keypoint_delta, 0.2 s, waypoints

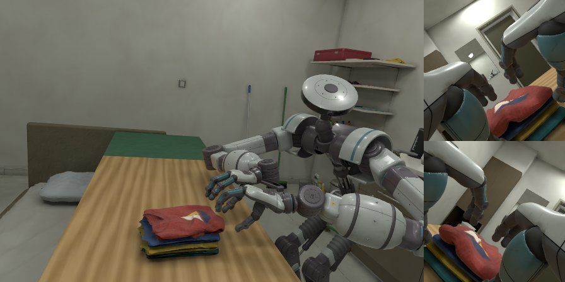R 76 437 956, -59 74 -32, -60 -67 -43, 76, tips 21 10 153, 30 107 155, 6 106 154. L 109 438 857, -67 74 -3, 74 67 -5, 75, tips 21 -10 153, 30 -106 155, 6 -106 154. Base. Camera 551, 3 22 97, 99 -11 0

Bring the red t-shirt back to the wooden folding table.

R502512499496496498501501504t500500500i500500500m500500500 L501510503502502497495495497t500500500i500500500m500501500 B500500500
